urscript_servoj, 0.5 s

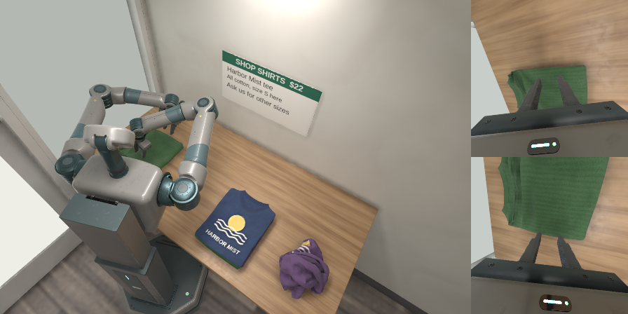R joints 100 -1 -101 117 -100 66 -36, 406 174 116, 10 25 -96, -37 -89 -27, 43. L joints 95 18 -99 97 -96 95 -123, 618 89 116, 11 26 -96, -36 -89 -28, 43. Torso joints 717. Base. Camera -435 -523 1319, 62 11 -78, 23 -97 4
servoj([1.7372, -0.0197, -1.7613, 2.0434, -1.7389, 1.1491, -0.6354]) # right
rq_move(169) # right
servoj([1.6548, 0.3163, -1.7282, 1.6931, -1.6675, 1.6640, -2.1549]) # left
rq_move(169) # left
set_torso([0.717])
set_base([0.000, 0.000, 0.0000])

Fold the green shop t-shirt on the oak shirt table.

servoj([1.7400, -0.0368, -1.7614, 2.0670, -1.7660, 1.2040, -0.3780]) # right
servoj([1.6401, 0.2834, -1.7104, 1.6282, -1.6130, 1.6740, -2.1818]) # left
set_base([0.000, 0.000, 0.0004])
